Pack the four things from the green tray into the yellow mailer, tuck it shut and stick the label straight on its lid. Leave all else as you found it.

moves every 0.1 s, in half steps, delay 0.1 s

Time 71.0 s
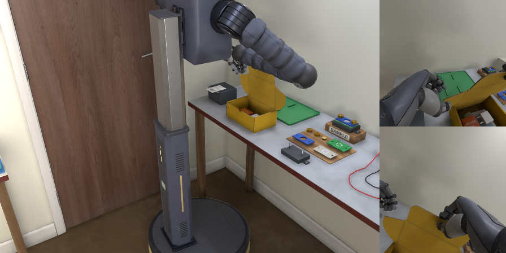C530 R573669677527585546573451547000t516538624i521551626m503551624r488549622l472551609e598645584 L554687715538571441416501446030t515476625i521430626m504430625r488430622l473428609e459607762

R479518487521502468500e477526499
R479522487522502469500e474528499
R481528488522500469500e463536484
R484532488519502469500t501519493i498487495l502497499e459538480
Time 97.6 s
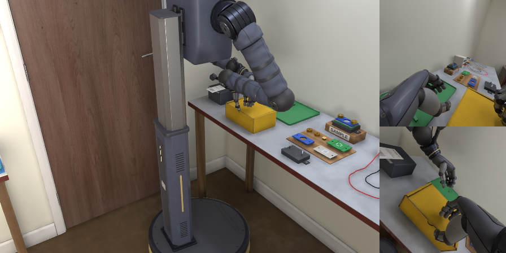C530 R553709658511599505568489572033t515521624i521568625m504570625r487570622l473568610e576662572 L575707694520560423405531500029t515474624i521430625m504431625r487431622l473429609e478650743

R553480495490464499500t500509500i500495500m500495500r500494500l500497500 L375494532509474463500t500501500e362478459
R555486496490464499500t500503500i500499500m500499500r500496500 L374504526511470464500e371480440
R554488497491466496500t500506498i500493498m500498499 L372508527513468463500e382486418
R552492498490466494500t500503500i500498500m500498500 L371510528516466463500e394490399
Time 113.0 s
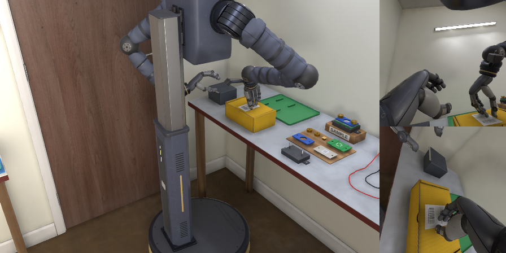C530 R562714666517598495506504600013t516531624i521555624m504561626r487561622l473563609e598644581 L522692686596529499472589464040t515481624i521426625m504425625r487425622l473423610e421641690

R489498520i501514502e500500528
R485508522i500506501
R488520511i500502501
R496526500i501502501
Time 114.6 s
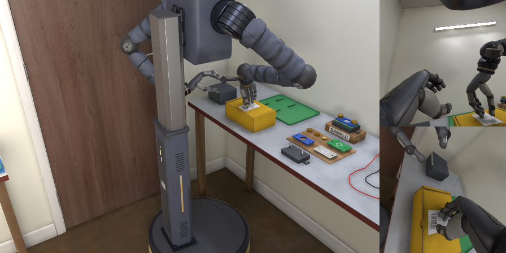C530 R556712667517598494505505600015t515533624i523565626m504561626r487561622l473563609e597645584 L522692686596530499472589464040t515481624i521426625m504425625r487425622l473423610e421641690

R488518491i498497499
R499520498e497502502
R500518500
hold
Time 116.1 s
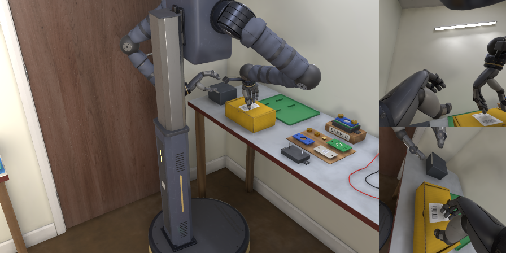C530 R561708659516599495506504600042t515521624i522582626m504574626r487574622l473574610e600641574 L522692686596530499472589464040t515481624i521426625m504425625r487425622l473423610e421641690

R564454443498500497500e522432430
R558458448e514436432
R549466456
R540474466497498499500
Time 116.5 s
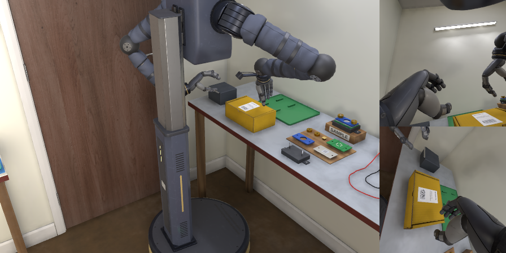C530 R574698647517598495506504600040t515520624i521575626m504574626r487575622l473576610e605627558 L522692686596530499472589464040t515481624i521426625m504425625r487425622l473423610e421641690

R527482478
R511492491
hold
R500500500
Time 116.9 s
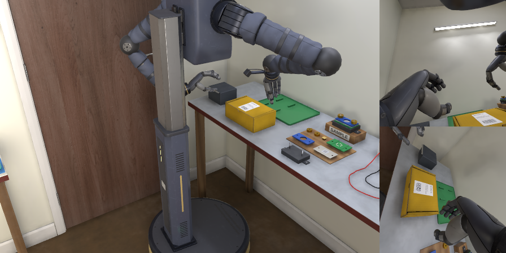C530 R580694641517598494505505600040t515520624i521575626m504574626r487575622l473576610e605620551 L522692686596530499472589464040t515481624i521426625m504425625r487425622l473423610e421641690

hold
hold
hold
hold
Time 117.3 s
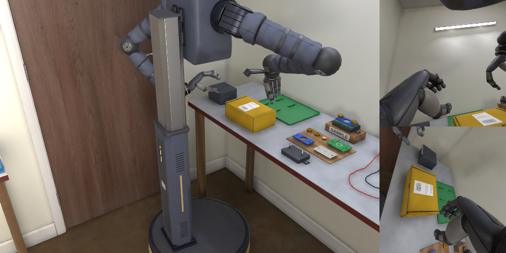C530 R580694641517598494505505600040t515520624i521575626m504574626r487575622l473576610e605620551 L522692686596530499472589464040t515481624i521426625m504425625r487425622l473423610e421641690

hold
hold
hold
hold
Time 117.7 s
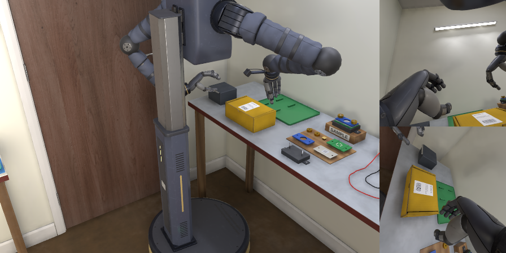C530 R580694641518598494505505600040t515520624i521575626m504574626r487575622l473576610e605620551 L522692686596530499472589464040t515481624i521426625m504425625r487425622l473423610e421641690

done
